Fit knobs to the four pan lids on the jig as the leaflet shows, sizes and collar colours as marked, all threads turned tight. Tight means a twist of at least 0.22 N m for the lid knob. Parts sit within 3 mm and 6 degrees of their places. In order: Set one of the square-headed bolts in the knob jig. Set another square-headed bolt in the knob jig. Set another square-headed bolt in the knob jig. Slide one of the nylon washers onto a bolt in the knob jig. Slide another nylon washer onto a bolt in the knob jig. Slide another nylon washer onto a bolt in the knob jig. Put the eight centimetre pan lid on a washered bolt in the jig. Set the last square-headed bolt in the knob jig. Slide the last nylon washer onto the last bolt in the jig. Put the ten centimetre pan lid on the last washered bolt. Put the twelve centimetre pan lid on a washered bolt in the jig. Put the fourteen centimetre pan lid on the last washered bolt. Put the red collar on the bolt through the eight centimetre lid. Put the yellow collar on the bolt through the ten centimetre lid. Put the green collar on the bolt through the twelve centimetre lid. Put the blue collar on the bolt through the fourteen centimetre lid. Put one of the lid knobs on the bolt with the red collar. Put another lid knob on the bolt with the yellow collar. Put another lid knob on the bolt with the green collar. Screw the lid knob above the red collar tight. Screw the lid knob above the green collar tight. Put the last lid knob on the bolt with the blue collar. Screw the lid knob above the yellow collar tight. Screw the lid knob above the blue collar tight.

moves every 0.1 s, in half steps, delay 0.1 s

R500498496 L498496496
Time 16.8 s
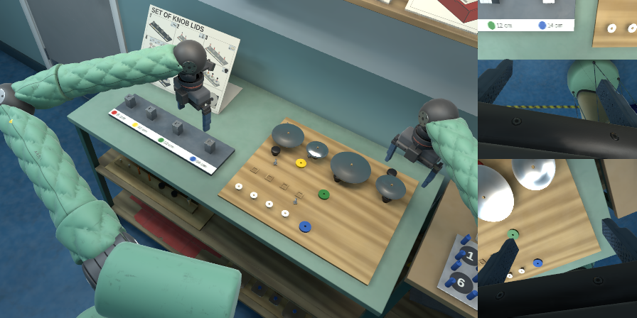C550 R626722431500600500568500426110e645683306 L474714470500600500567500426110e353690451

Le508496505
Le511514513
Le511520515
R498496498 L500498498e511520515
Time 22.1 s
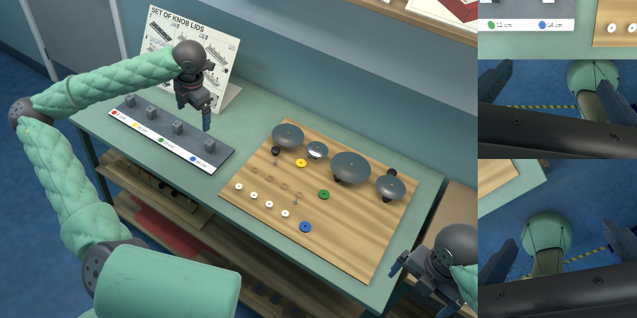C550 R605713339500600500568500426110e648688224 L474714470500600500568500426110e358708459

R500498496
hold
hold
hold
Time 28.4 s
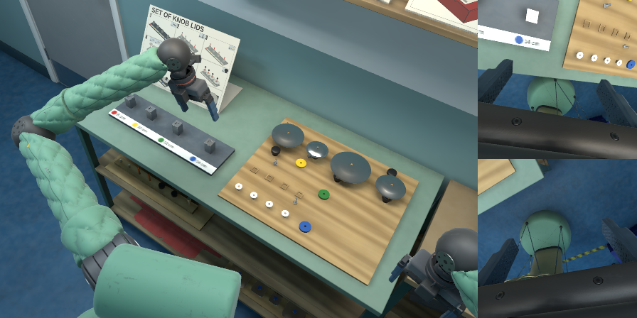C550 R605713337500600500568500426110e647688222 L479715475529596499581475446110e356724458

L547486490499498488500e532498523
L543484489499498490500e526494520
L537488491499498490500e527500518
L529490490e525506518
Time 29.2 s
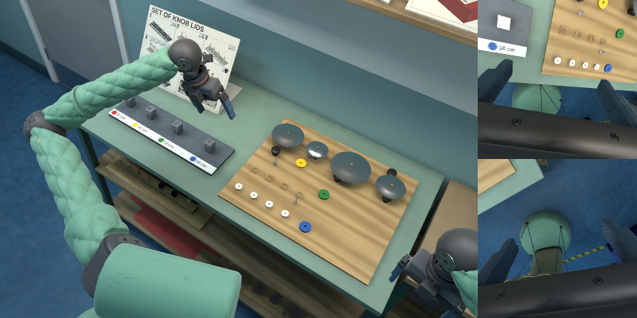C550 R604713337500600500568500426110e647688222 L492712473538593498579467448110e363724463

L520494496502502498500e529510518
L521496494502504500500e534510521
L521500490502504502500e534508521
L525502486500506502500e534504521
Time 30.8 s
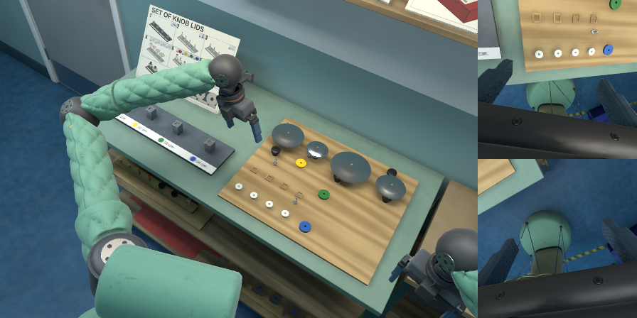C550 R605713337500600500568500426110e647688222 L512717459527596491566475429110e386721476

Re502500506 L518502475504510506500e533482513
Re502502504 L516502477504510506500e531482513
L514502477502508506500e529482510
Re502500506 L512500477502508506500e529480510
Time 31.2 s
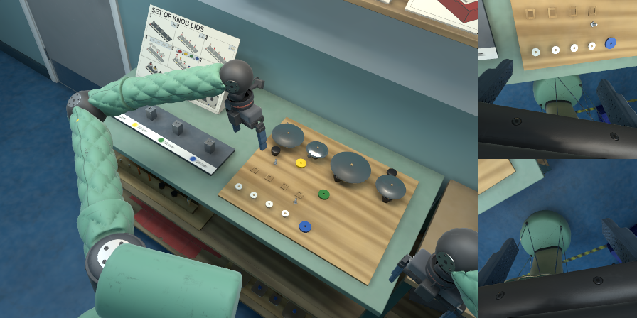C550 R605713337500600500568500426110e647687222 L516719455521597491562480424110e391716478

L510500479504508506500e529478508
L510500481504508506500e529480508
L509500483504508506500e529482508
Re505508508 L509500483504508506500e526480506
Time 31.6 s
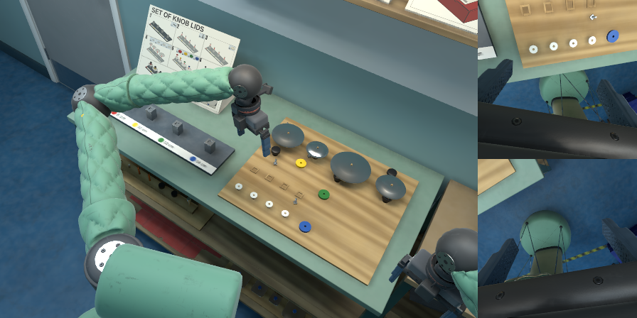C550 R605713337500600500568500426110e647687222 L519720451516598492558484420110e396712479

L507500485504506504500e522482506
L505500484504506504500e524480504
L505500484504506506500e520480506
L503500486504504506500e522478504
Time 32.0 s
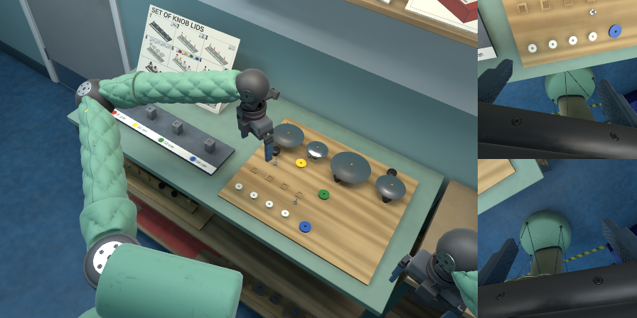C550 R605713337500600500568500426110e647688222 L521720448511599494555489417110e399707480

L503498488504504504500e518482503
L503498488504504504500e518482503
L503498490504504504500e520484504
L501498490502504504500e516488503
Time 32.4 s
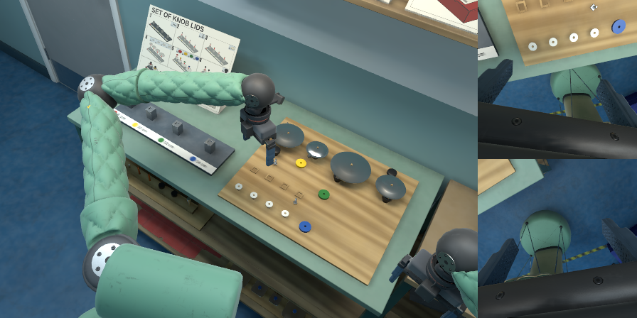C550 R605713337500600500568500426110e647688222 L522721445507600496552493415110e402702480

L501498492502504504500e516484501
L501498492502504504500e516484501
L500498494502502504500e518486501
L498498494502502504500e512492503
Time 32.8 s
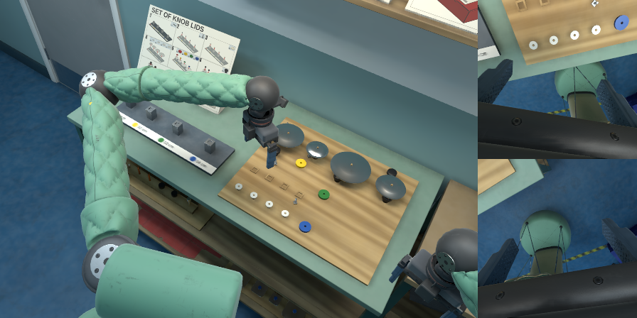C550 R605713337500600500568500426110e647688222 L522721444504600498550496413110e404699480

L498498494504502502500e512494503
L498498494e512492501
L500498496502502502500e512490501
L500498496e512492501
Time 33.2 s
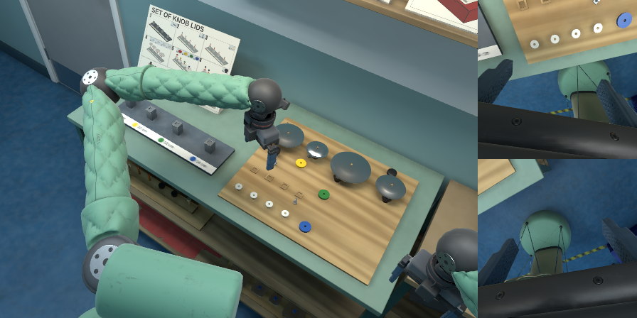C550 R605713337500600500568500426110e647688222 L522721443502600499549499413110e405697480

hold
L498496496500500502500
hold
hold
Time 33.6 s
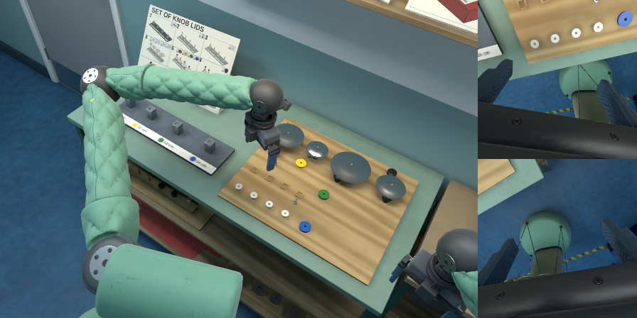C550 R605713337500600500568500426110e647688222 L523721443500600499548499412110e406695480

hold
L498498498
hold
L496496496
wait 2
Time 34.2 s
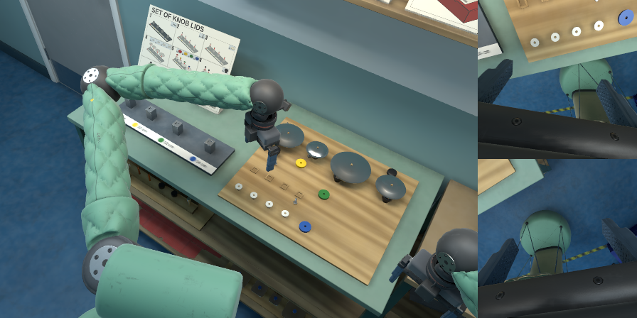C550 R605713337500600500568500426110e647688222 L522721442500600499548500412110e406695480

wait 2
Re504500506 Le506494502
Re504494504 L500500498e504488502
R498500498e504488502 Le504484502
Re504484502 Le504484504
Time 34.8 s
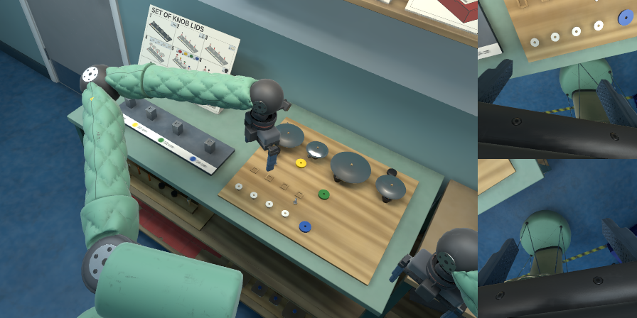C550 R605713337500600500568500426110e647687222 L522721442500600499548499412110e405694480

Re506482502 L498498498e504480504
Re506480500 Le502478504
R500498498e504480500 L498498498e502476502
Re504482502 Le504478502
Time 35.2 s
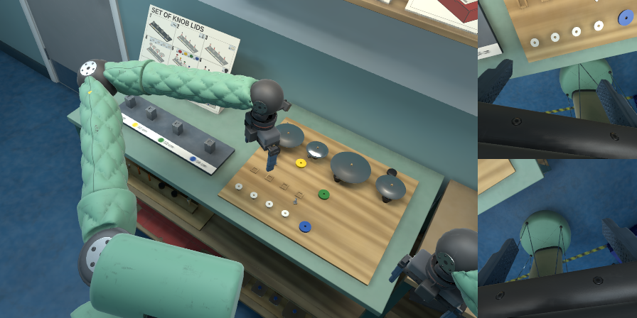C550 R605713337500600500568500426110e648682221 L522721442500600499548500412110e404689481

R498496498e504482504 Le504482502
Re504484504 L498496498e506482502
Re504490504 Le506488502
L498494498
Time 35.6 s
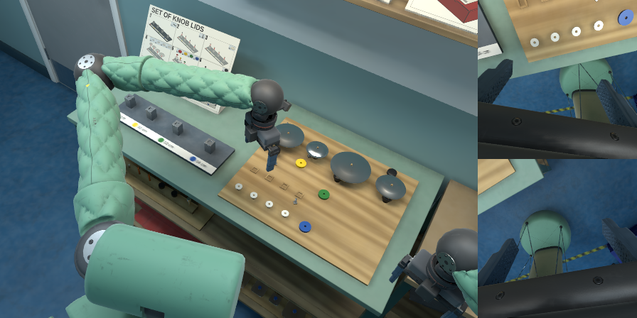C550 R605713337500600500568500426110e648678220 L522721442500600499548500412110e404684481

hold
hold
hold
hold
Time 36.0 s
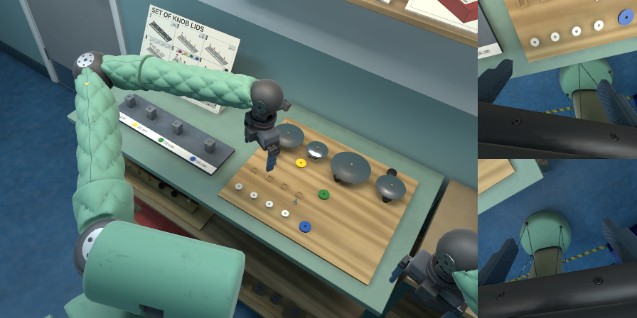C550 R605713337500600500568500426110e648677220 L522721442500600499548500412110e403684481

hold
B500503501
B502510504
B503519507
B504529511
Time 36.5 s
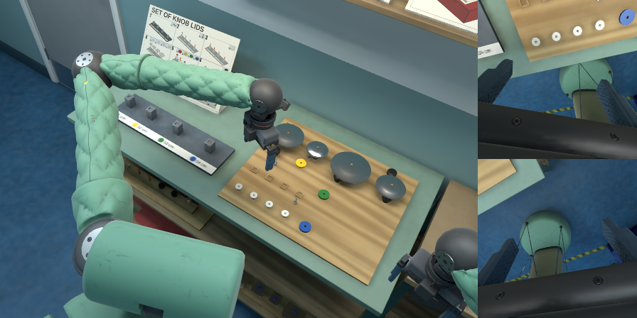C550 R604713338500600501568500427110e648677223 L521721443500600500549500413110e401684482

B506537514
R494494504 L494500504 B507545517
B507550519
B508556522
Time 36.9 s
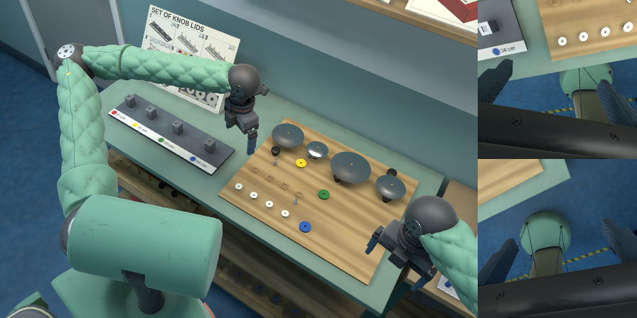C550 R593713357500600500571500429110e642677243 L506721459500600499552500415110e385684492

B508561524
B509563524
B509562524
B509563525
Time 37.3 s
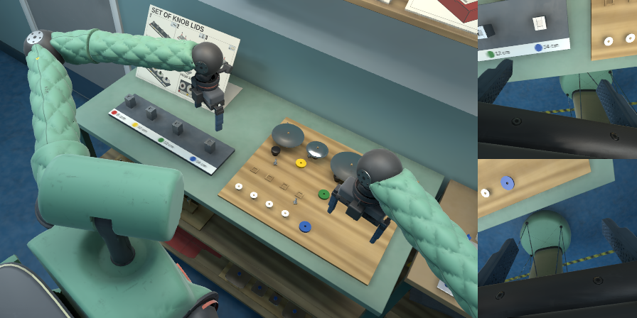C550 R574713386500600500575500434110e630677275 L480721481500600499558500418110e358684506

L498496498502500500500 B508560523
B508556522
B507553521
B506545517
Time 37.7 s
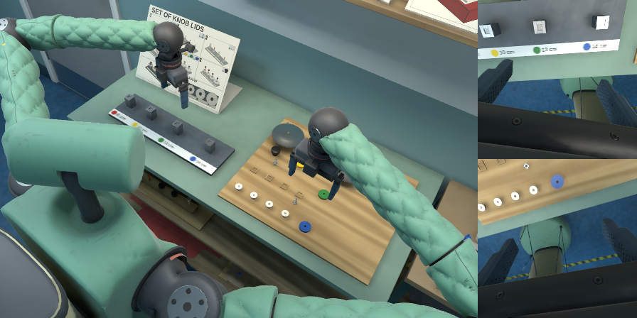C550 R552713414500600500580500440110e616677307 L452721503500600500563500422110e328683519

L504496494 B506538515
B505529512
B503520508
B501510504
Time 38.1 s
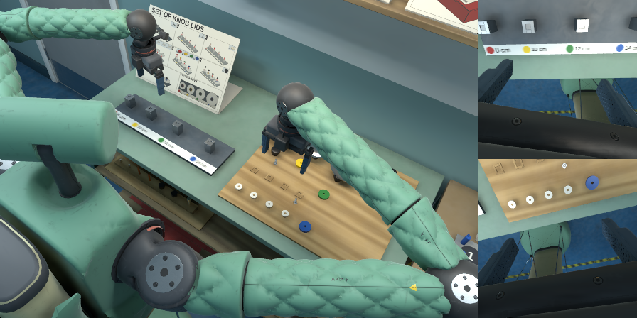C550 R537713432500600500582500443110e606678327 L433721516500600500567500425110e310683527

hold
hold
hold
hold
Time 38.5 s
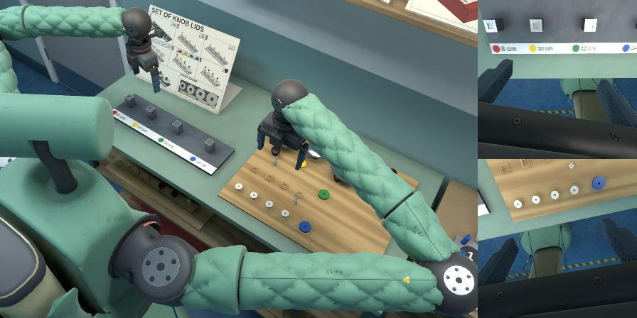C550 R536713434500600500583500444110e605678330 L431721517500600500567500426110e307683528

hold
hold
hold
hold
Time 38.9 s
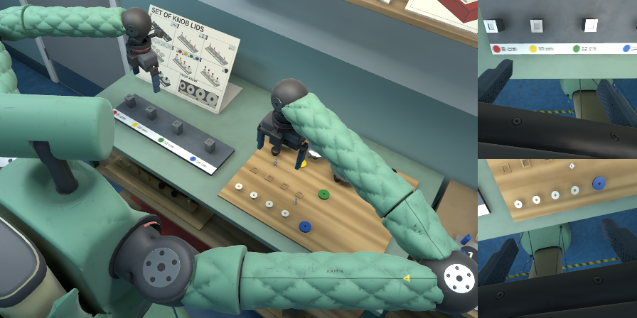C550 R535713434500600500583500444110e605677331 L431721518500600500567500426110e306684528

R500486496 L500486496
R500476500 L496474498
R503472514500498500500 L484470505500496500500
R505474533 L465474511500492500500
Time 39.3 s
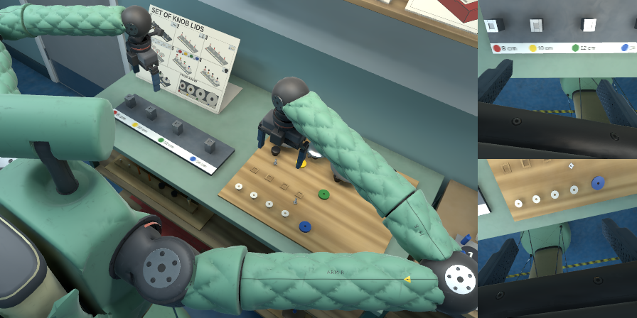C550 R536711434500600500583500444110e605677331 L431719517500600500567500426110e306683527

R510478555500496500500 L442480517500486500500
R514484573500494500500 L424484522500482500500
R519488592500492500500e497488586 L408488527500480500500
R522490600500492498500e495486590 L399492530500480500460
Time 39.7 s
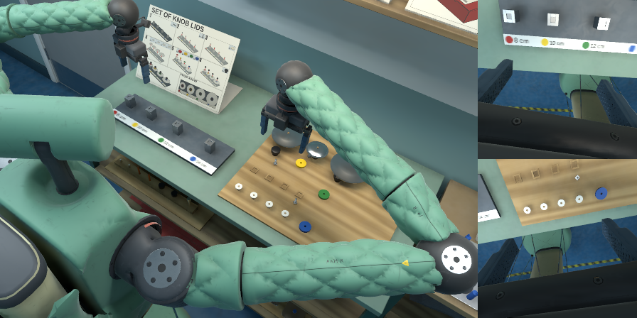C550 R538707445500600500584500446110e605674341 L419714521500600500574500433110e296685521

R526492606502492498500e492492594 L391494533500480500460
R526496606502492500460e491496592 L391496531500480500460
R524498602502492500460e487498591 L397496530500480502460
R526498604502494500460e485498591 L397496530500480502464
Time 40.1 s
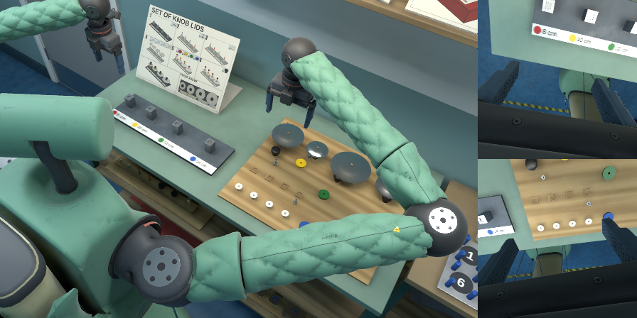C550 R543705468500600500587500451110e603672358 L397714528501600500583499444084e277691507

R528500605502494498460e481500593 L397496532502480502500
R528498605502492498460e479502593 L393496532502480500500
R526500604500492498460e474502594 L393500532500480500500
R526502602502494500500e470502596 L395504530500480500500
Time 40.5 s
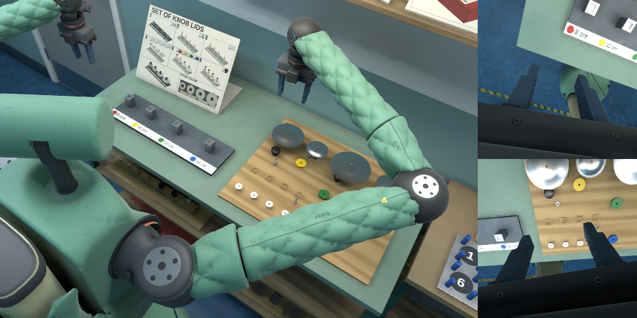C550 R548706491500600500590500456055e599671377 L375714536500600500590500457048e263698491

R526514604502494500500e468506594 L397512532500480502500
R524526596502492498500 L403522528502480502500
R525544588502492498500 L410540527502480502500
R522562580502494500500 L418556524500480500500e474522448
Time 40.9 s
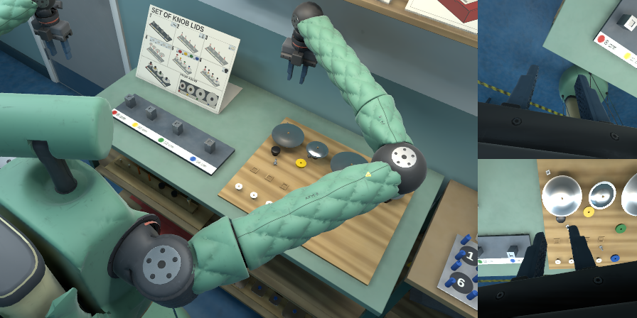C550 R553709513500600499592500461030e593672394 L353717543500600500596500471048e253704477

R519578568502494500500 L438564517500480500500e479520458
R515590557502492498500 L459570511502482500500e486510469
R513598543502492498500 L480564502502486502500e493506483
R510600531502492500500 L492546499502488500500
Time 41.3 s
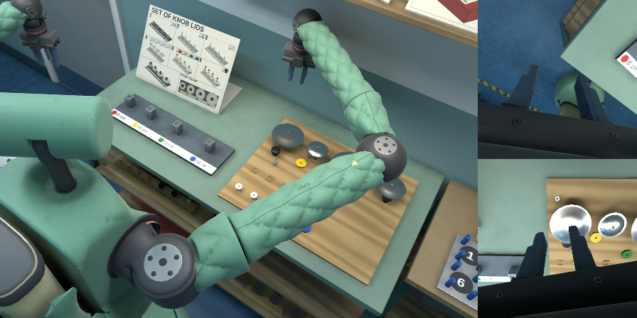C550 R557725529500600500594500466030e589680406 L339732547500600499599500485048e248708465

R506606521500492500500 L498524498
R505606514502494498500e490556525 L498506496500498500500
R503596508502494498500e490548523 L500496496
R502586502502494500500e493544517
